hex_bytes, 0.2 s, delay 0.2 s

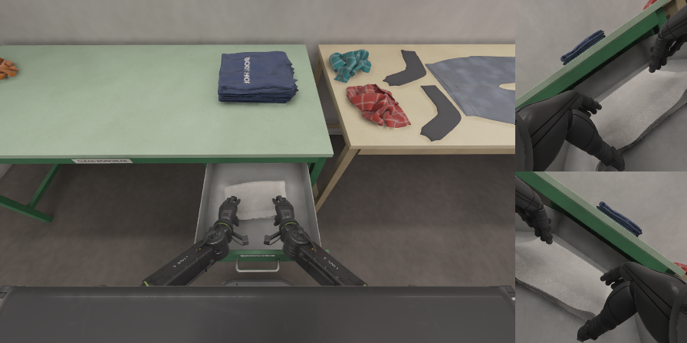R 69 745 294, -17 93 33, -1 -34 94, 80, tips 13 -7 104, 18 86 105, 3 86 105, -10 86 103, -23 84 88. L -77 745 292, 18 93 33, 0 34 -94, 80, tips 12 7 104, 17 -85 105, 3 -86 105, -11 -86 102, -23 -85 87. Base. Head 0 57. Camera 1411, 0 84 54, 100 0 0

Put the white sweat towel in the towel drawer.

7F17EB85A86680181117F8008478007FD7D98068007C98008017DF8007FE7C28207EC82185579A8017ED1258037D28017FF81E7FF80182A800801832800801816802800800800800800
